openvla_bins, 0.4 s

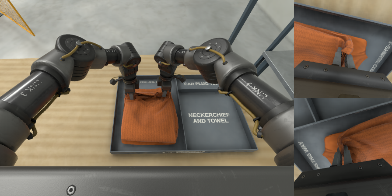R 100 -24 836, 0 64 77, 0 77 -64, 7. L -86 -10 824, 0 64 77, 0 -77 64, 11. Base. Head 0 58. Camera 748, 0 -53 -85

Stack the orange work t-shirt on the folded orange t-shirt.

128 124 132 141 127 129 92 128 124 133 143 129 129 78 128 128 128 128 128
